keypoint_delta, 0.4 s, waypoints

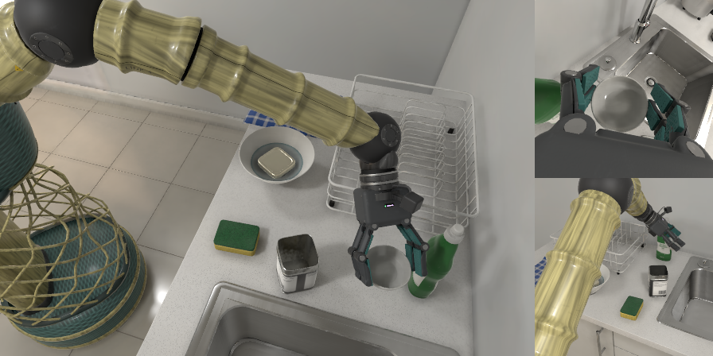R 207 611 284, 13 67 -73, -98 0 -18, 83. Camera 782, -1 78 63, 100 1 0

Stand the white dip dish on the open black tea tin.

R486501505491500498510500501
